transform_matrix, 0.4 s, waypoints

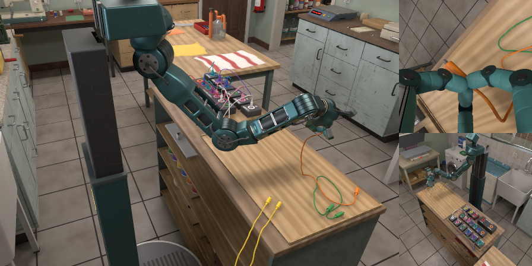R 635 -210 1091, 48 16 -86, -85 -17 -50, 0, tips 0 -6 133, 8 5 138, -8 5 138. Base. Camera -186 -919 1717, 35 76 -54, 91 -41 1
matrix: 0.231 -0.846 0.480 0.635 -0.971 -0.172 0.164 -0.210 -0.056 -0.504 -0.862 1.091; gripper: 0.000; thumb: 0.000 -0.006 0.133; index: 0.008 0.005 0.138; middle: -0.008 0.005 0.138
base: 0.000 0.000 0.000

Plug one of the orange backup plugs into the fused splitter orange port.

matrix: 0.459 -0.722 0.518 0.584 -0.888 -0.396 0.235 -0.055 0.036 -0.568 -0.822 1.084; thumb: 0.000 0.001 0.128; index: -0.011 -0.006 0.120; middle: 0.011 -0.006 0.121
